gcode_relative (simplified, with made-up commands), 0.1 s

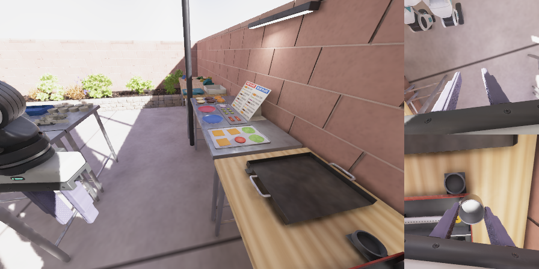R 277 -574 999, 0 0 -100, -6 -100 0, 55. L 331 270 1065, 0 0 -100, 0 100 0, 47. Base. Camera 160 -3 1378, 85 -3 -52, -3 -100 0

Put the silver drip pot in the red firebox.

T1 G91 G1 X9.6 Y14.3 Z-7.4 A0.0 B0.0 C3.2 S49.6
